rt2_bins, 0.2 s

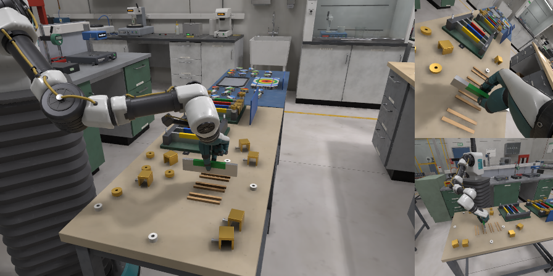R 448 -504 935, 0 0 -100, 71 71 0, 5, tips 15 35 124, 23 55 126, 7 55 125, -10 43 56, -22 42 51. Base. Camera 90 -1168 1381, 42 80 -43, 88 -47 -1

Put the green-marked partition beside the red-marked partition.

0 131 135 130 128 128 128 255 128 128 128 128 128 128 128 128 128 128 128 128 128 128 128 128 128 128
